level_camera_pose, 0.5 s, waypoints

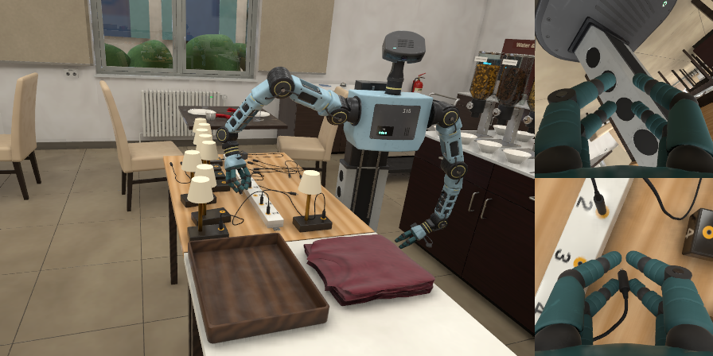R -65 589 1417, 32 86 -40, -76 -2 -66, 4, tips 18 -10 131, 19 10 131, -19 12 132, -19 -12 132. L 741 957 1699, -77 63 -1, -43 -53 -73, 17, tips 19 17 131, 19 -17 131, -19 -16 131, -19 17 131. Base. Camera 1465, 2 36 93, 100 -7 0
R484647604532586460424498434004t500500500i500500500m500500500r500500500 L685739675423563499457447427017t500500500i500500500m500500500r500500500 B500500500

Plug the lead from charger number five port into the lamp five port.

R473646610519597483450495413002m500484493r500515494 L685739675423563499457447427018t500500499i500499499 B500499501
